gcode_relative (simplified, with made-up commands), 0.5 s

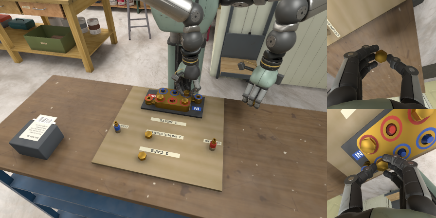R 365 79 76, 0 0 -100, -46 -89 0, 22, tips 0 -19 144, 23 11 144, 0 21 147, -23 10 144. L 418 336 119, 5 -3 -100, -87 49 -6, 23, tips 0 20 145, 23 -15 145, 0 -21 147, -23 -16 145. Base. Camera 1013 140 618, -68 -18 -71, -24 97 -2

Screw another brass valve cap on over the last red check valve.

T1 G91 G1 X1.0 Y-1.5 Z0.2 A-0.1 B0.0 C-62.3 S7.2
T2 G91 G1 X0.0 Y0.0 Z0.0 A0.0 B0.0 C0.0 S7.6
